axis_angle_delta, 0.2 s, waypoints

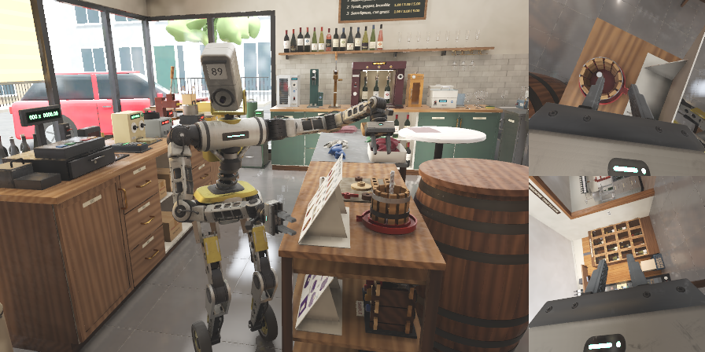R 565 11 144, 98 19 0, 0 1 -100, 35. L 425 508 314, 48 -23 -85, -44 -90 -1, 44. Base. Camera 1538 -542 645, -87 41 -28, 43 90 -2

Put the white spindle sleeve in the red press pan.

right position: 0.0 0.0 0.0
left position: -5.0 2.3 -1.7; rotation: 0.01 0.09 -1.00 10.5; gripper: 4.7
base: 0.0 0.0 0.0
